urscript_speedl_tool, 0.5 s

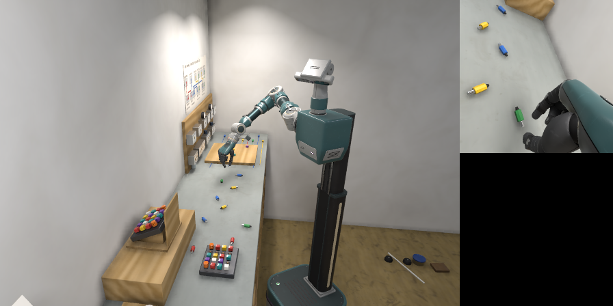R -18 765 1651, 1 100 0, -74 0 -67, 12, tips 15 28 124, 15 66 126, 7 43 74, -10 40 66, -22 39 59. Base. Camera 866, 0 39 92, 100 0 0

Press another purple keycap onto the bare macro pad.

speedl(in_tool([-0.164, -0.175, 0.000, 0.00, 0.01, 0.24]), a=5)
rq_move(222)
set_thumb([0.000, 0.000, 0.000])
set_index([0.000, 0.000, 0.000])
set_middle([0.000, 0.000, 0.000])
set_ring([0.000, 0.000, 0.000])
set_little([0.000, 0.000, 0.000])
set_base([0.000, 0.000, 0.000])
